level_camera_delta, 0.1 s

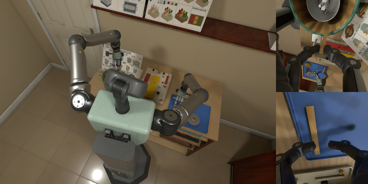R 435 1291 731, -3 100 -8, -36 -8 -93, 22, tips 0 -21 129, 23 103 129, 0 19 130, -23 103 129. L -131 998 886, 9 98 -20, 26 17 95, 4, tips 0 12 145, 23 -87 141, 0 -10 147, -23 -87 140. Base. Camera 1327, 2 85 53, 100 -3 0

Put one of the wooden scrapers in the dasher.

R500499500500500500501t500500500i500500500m500500500r500500500 L473513505508511508496t500495498i500500500m500507497r500500500 B500500500
